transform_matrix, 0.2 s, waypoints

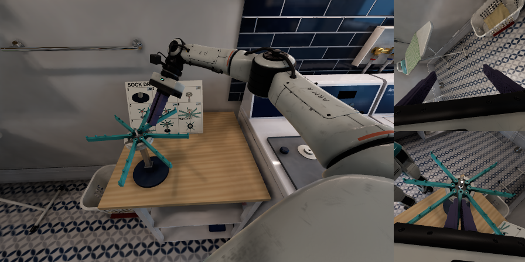R 580 -117 161, -17 59 -79, 96 27 0, 8. L 382 538 209, 68 20 -71, -51 -56 -65, 128. Base. Camera 141 -44 483, 64 -39 -67, -52 -85 0
right matrix: -0.217 0.961 -0.169 0.580 0.758 0.275 0.592 -0.117 0.616 0.001 -0.788 0.161; gripper: 0.008
left matrix: 0.530 -0.511 0.677 0.382 -0.801 -0.563 0.201 0.538 0.278 -0.649 -0.708 0.209; gripper: 0.128
base: 0.000 0.000 0.000

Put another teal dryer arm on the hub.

right matrix: -0.224 0.959 -0.174 0.580 0.756 0.283 0.591 -0.116 0.616 0.000 -0.788 0.160; gripper: 0.000
